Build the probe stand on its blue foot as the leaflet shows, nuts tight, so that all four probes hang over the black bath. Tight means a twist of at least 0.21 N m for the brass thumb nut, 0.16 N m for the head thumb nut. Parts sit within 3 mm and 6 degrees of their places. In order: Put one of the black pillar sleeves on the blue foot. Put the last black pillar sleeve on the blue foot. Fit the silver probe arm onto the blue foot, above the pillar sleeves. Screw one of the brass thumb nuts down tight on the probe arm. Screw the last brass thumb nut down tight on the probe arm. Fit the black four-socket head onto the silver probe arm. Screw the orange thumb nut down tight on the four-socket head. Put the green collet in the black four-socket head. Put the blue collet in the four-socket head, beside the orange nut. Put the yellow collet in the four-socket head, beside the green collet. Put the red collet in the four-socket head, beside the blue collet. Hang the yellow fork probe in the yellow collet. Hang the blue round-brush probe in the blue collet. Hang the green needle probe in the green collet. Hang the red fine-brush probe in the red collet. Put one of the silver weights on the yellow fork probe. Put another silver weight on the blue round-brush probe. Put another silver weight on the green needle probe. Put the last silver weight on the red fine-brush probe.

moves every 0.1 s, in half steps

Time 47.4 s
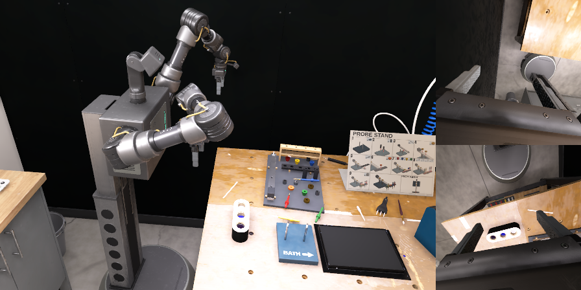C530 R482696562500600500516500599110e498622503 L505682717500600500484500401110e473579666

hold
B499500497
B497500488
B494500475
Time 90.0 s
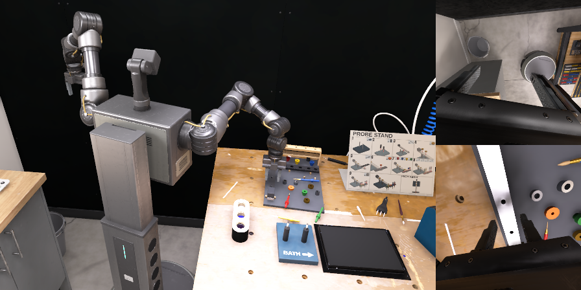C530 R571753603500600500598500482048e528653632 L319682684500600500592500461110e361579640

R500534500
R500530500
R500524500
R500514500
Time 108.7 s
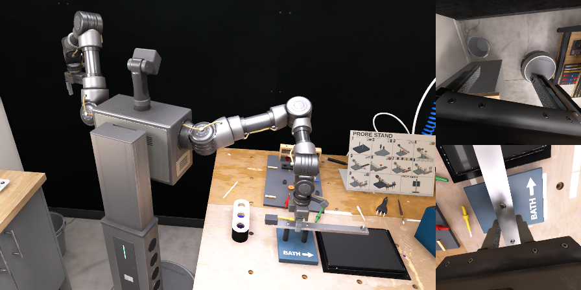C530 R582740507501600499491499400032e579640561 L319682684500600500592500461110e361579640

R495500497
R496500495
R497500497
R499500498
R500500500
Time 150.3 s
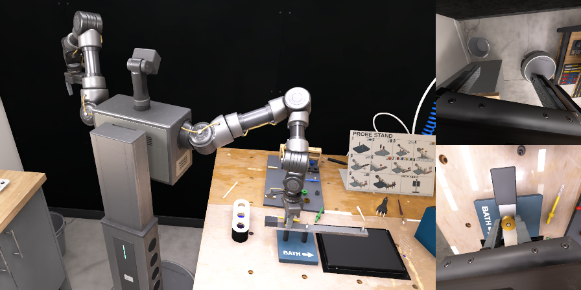C530 R572738508500600500495500600027e576629556 L319682684500600500592500461110e361579640

hold
hold
R500500500500500500514
R500500500500500500511
hold
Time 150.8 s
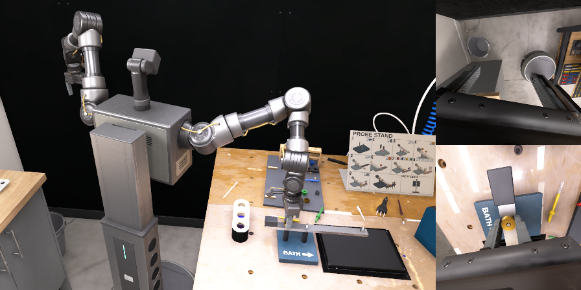C530 R572738508500600500500500600027e576629556 L319682684500600500592500461110e361579640

hold
R500500500500492500500
R500500500500452500500
R499500498500410500500
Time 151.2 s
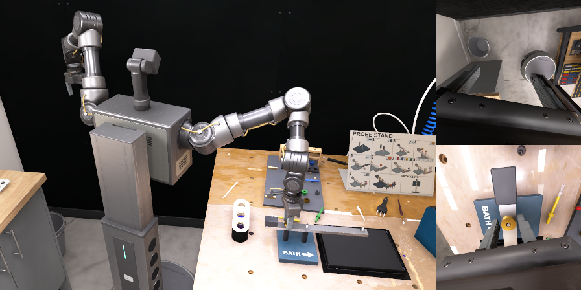C530 R572738508500600500487500599038e576629556 L319682684500600500592500461110e361579640

R500500497500388500500
R500500497500384500500
R502500499500384500500
R502500499500384500500
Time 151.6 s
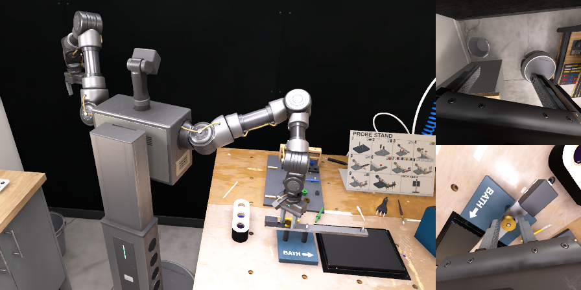C530 R572738508500600500418500557038e577631557 L319682684500600500592500461110e361579640

R501500502500384500500
R501500502502384499500
R503500500500384497500
R502500499499384498500e500500503
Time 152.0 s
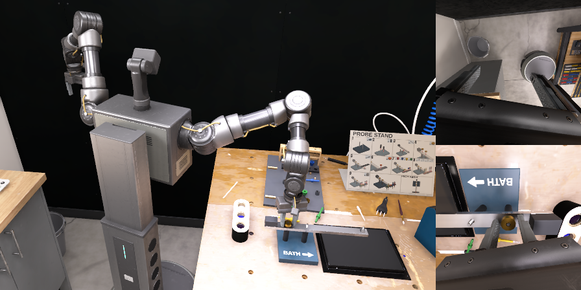C530 R572738508500600501401500487038e577633558 L319682684500600500592500461110e361579640

R500500500500384500500
R501498502500384500500
R501498502500384500500
R500500503500386500500
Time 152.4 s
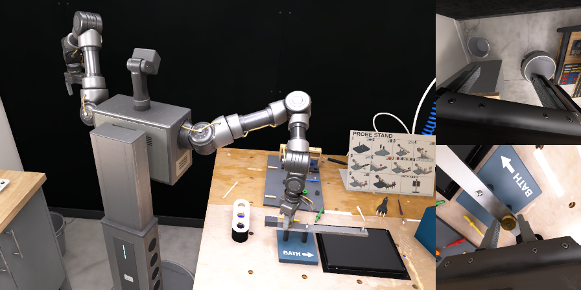C530 R573738508500600500444500417038e577634559 L319682684500600500592500461110e361579640

R498500501500386500500
R498500501502382499500
R500500500502382499500
R500500500499384498500
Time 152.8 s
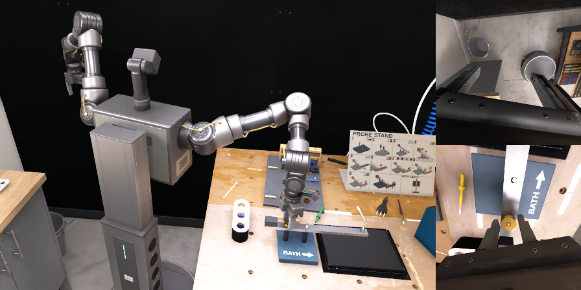C530 R573738509500600501535501406038e578636560 L319682684500600500592500461110e361579640

R500500503499384498500
R498500501500384500500
R497500500500386500500
R497500500500384500500
